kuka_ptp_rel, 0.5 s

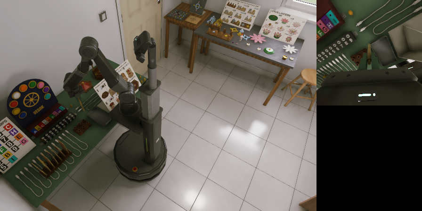R joints -38 31 106 1 43 64, 402 187 200, -1 1 -100, -44 -90 0, 11. Torso joints 506. Base. Camera -686 750 1469, 33 -53 -78, -84 -54 1

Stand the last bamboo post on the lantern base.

PTP_REL {A1 20.59, A2 2.13, A3 -5.76, A4 -0.04, A5 3.59, A6 -20.57}
GRIP(0.0)
